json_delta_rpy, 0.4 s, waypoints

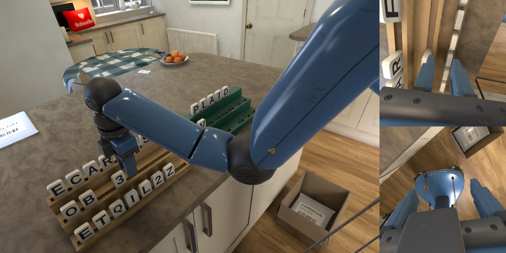R 446 -120 115, 4 1 -100, 0 -100 -1, 94. L 370 572 139, 6 2 -100, -90 -44 -7, 30. Base. Camera -85 509 549, 79 -21 -57, -31 -95 -8

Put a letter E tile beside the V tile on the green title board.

{"right": {"position": {"x": -0.1, "y": -0.2, "z": 0.0}}, "left": {"position": {"x": -85.2, "y": 138.4, "z": -18.2}, "rotation": {"roll": -1.1, "pitch": 3.6, "yaw": -0.1}}, "base": {"forward": -0.1, "left": 0.0, "turn_left": 0.0}}
